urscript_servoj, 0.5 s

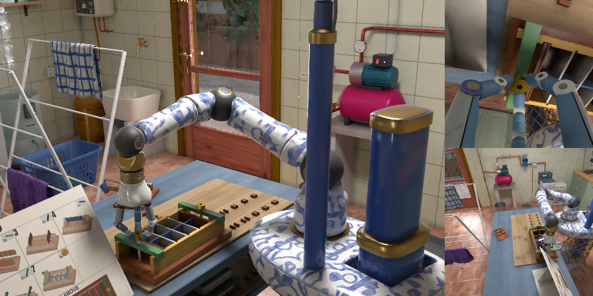R joints -10 66 85 96 -66 83 -163, 311 413 122, -1 0 -100, -5 -100 0, 20, tips 0 -18 146, 17 9 146, -15 9 145. Torso joints 507. Base. Camera -812 1000 785, 75 -58 -33, -62 -78 -2
servoj([-0.1822, 1.1593, 1.4807, 1.6743, -1.1593, 1.4451, -2.8474])
rq_move(219)
set_thumb([0.000, -0.018, 0.146])
set_index([0.017, 0.009, 0.146])
set_middle([-0.015, 0.009, 0.145])
set_torso([0.507])
set_base([0.000, 0.000, 0.0000])

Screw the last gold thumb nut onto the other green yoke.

servoj([-0.1802, 1.1678, 1.4757, 1.6716, -1.1586, 1.4401, -2.8539])
rq_move(246)
set_thumb([0.000, -0.008, 0.141])
set_index([0.001, -0.001, 0.138])
set_middle([-0.002, 0.003, 0.138])
